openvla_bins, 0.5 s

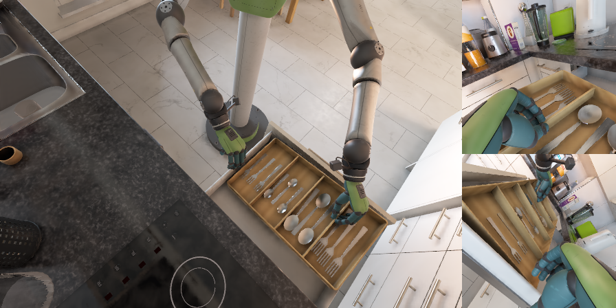R 11 25 778, -8 73 68, 73 51 -46, 57, tips 15 -12 123, 21 59 125, 4 60 125, -12 60 122, -28 62 109. L 339 204 702, -34 71 62, -43 -70 57, 0, tips 19 -42 123, 20 -57 123, 5 -53 125, -12 -53 121, -28 -56 109. Camera 801, 6 -44 -90

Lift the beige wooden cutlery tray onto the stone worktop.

128 128 128 128 128 128 151 128 128 128 128 128 128 128 128 128 128 128 128 128 128 128 128 123 135 128 126 123 0 128 128 128 128 128 128 128 128 128 128 128 128 128 128 128
